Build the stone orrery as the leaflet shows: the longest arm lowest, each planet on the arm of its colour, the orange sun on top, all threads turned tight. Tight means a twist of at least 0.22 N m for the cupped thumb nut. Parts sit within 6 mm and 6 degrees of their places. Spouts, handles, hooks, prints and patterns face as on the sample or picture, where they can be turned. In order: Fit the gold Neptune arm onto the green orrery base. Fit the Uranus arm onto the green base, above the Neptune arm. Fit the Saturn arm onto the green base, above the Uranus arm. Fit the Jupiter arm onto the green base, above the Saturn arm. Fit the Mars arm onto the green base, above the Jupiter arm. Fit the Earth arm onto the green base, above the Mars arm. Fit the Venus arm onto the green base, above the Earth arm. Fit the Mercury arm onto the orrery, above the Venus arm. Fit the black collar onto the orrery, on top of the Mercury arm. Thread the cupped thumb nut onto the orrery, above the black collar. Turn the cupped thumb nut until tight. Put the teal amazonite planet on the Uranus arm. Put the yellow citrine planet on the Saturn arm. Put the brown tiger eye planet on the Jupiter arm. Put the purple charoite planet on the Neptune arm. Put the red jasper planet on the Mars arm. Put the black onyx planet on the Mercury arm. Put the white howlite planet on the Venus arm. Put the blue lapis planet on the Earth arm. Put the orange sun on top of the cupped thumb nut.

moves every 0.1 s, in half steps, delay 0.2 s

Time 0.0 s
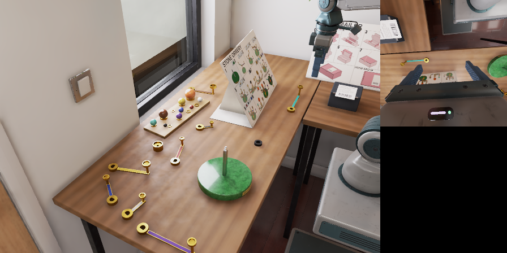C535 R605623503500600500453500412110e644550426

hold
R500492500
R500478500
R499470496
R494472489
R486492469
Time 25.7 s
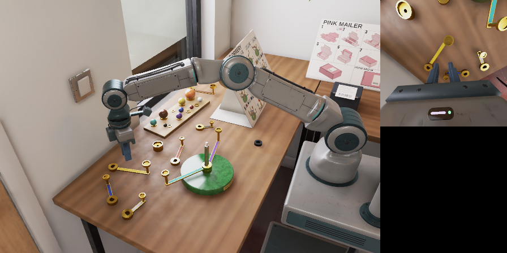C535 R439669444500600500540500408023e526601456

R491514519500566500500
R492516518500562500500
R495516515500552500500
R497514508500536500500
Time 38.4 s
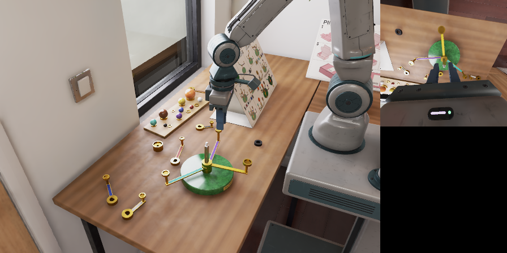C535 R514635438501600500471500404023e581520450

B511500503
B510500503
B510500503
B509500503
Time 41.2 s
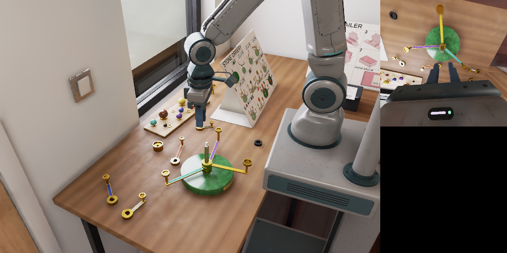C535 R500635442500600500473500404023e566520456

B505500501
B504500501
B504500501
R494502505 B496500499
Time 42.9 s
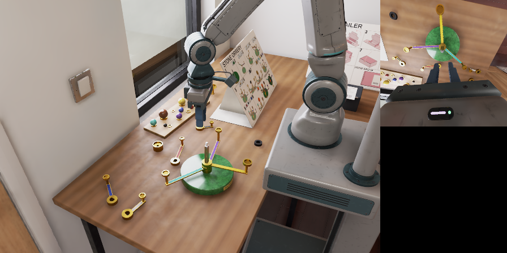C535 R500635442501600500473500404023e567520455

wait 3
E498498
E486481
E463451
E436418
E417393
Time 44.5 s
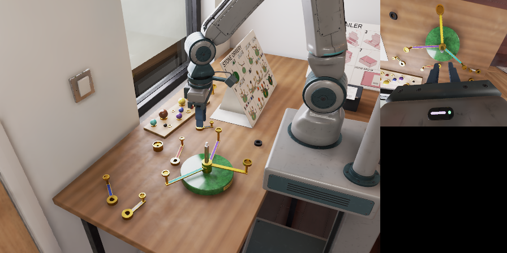C535 R500635442501600500473500404023e567520455

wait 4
R502502501
R502504501501500498500e496500494
R503506499499500497500e495500490
R503506499499500497500e496502488
R502506501e496502488
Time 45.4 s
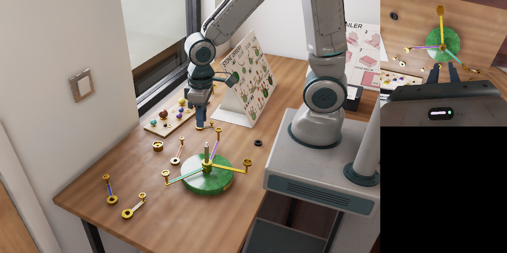C535 R501635441502600500473500404023e567520454

R502506501501500498500e495500485
R504506501e493500485
R503504499499500497500e496500483
R503504499499500497500e496502481
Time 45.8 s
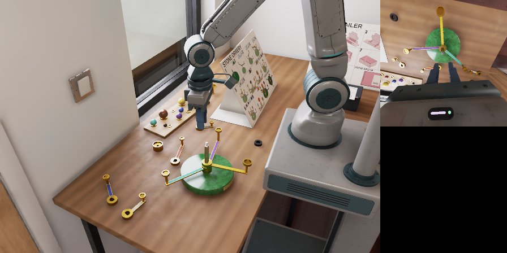C535 R501637442503600500473501404023e566520451

R502504501501500498500e497502480
Re500502478
Re502500477
R500498500
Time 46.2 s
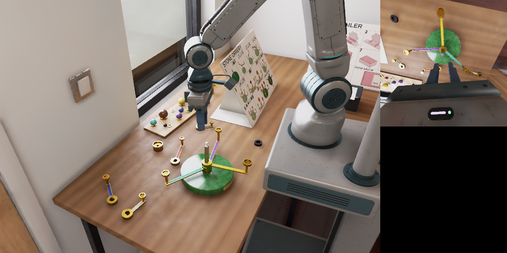C535 R502638442504600500473501404023e565520447

R498496499e505500481
R497494501499500502500e507500477
R499494497e508500479
R498494499501500503500e508498484
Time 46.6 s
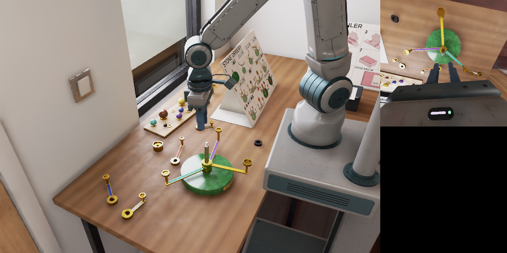C535 R501637441504600500473501404023e566520443

R497494501501500503500e508500486
R497494501e507500488
R498494499499500502500e506500490
R498494499e505498491
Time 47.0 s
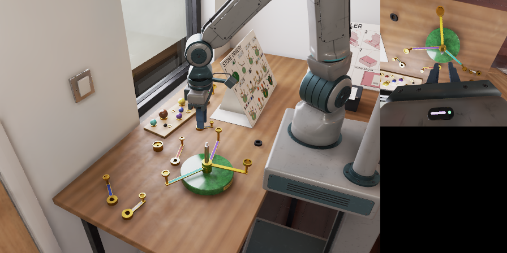C535 R501635441502600500473501404023e568520440

R498496499499500502500e504498495
Re503500497
hold
hold
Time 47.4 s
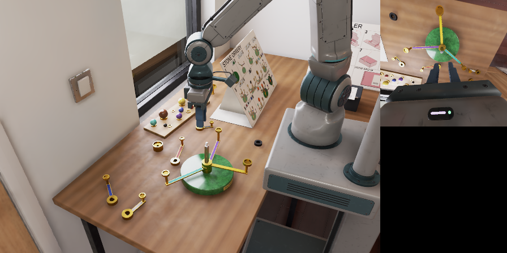C535 R500635441501600500473500404023e568520438

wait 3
R499500502
hold
R499500502
hold
hold
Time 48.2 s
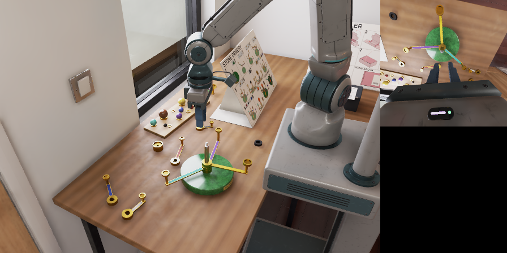C535 R500635442501600500473500404023e568520438

hold
R502502501
R504506501501500498500e495502485
R506510502500500496500e489506472
R506512500500500496500e489510462
R504508501500502496500e492512454
Re494512448
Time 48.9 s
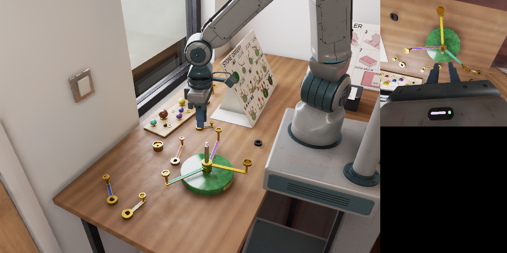C535 R501636442503600500473500404023e567522433

R498498499500500500500e501512447
R496494499501498503500e506512451
R496490499500498504500e509510459
R496490499500500504500e509506471
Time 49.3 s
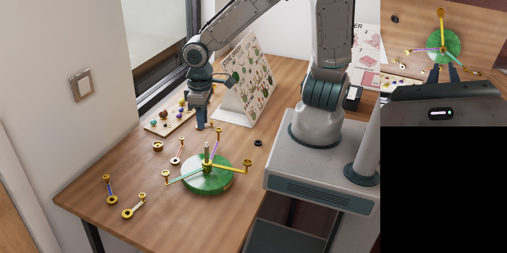C535 R501636442504600500473501404023e567524423

R496494499e505504482
Re502502494
R499500502
hold
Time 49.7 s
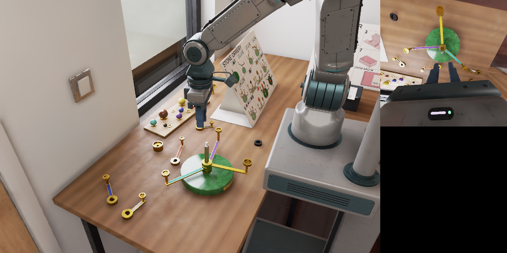C535 R500635441501600500473500404023e568525418

hold
E505505
E524525
E554557
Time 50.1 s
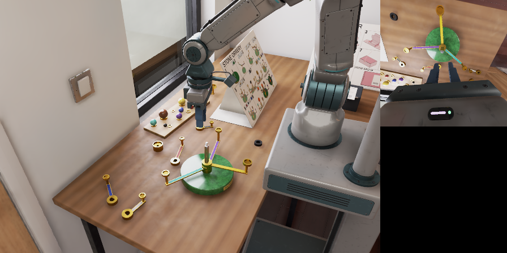C535 R500635442501600500473500404023e568525419

E585591
E607615
E614622
E604612
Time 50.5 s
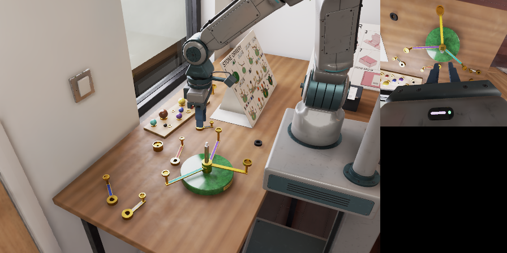C535 R500635442501600500473500404023e568525419

E578584
hold
hold
hold
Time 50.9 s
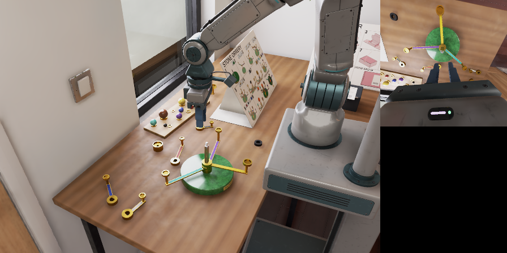C535 R500635442501600500473500404023e568525419

hold
hold
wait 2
R500490504503500501500
R499480514505500502500
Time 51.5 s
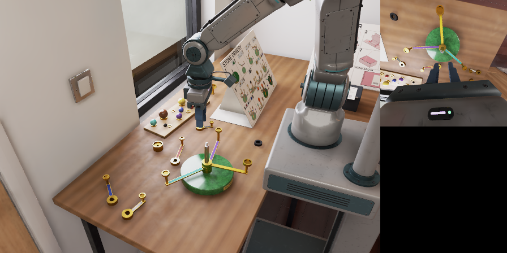C535 R500635442501600500473500404023e568525419

R498474533514500501500
R494476556523500501500e503508476
R488484582532502500500e484520459
R485492605537502500527e467530452
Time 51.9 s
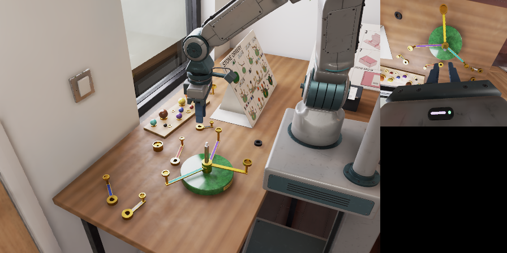C535 R500630447501600507473507404023e570525417

R483502622539500501500
R482508629539500501500
R482514629535500501500
R481518627530500501500
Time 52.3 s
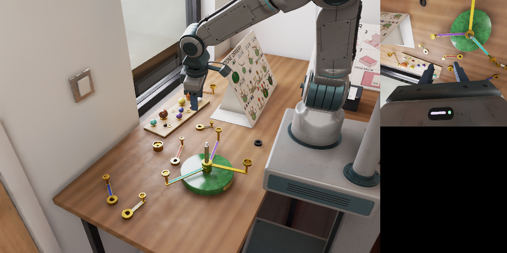C535 R497629470500594533472532409050e560532409

R481522627525500500500
R482526624521500500500
R484530623516500500500
R486532622512500500500
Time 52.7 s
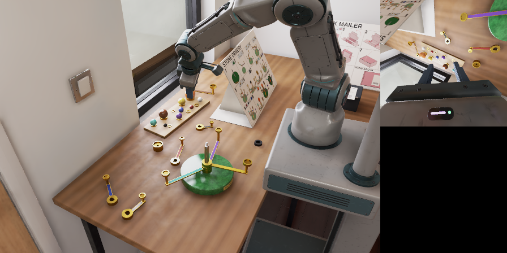C535 R493633497500585552472550418050e542540412

R486534622506500503500
R489536620
R491538619497502502500e446520608
R490542618492502502500e455520621
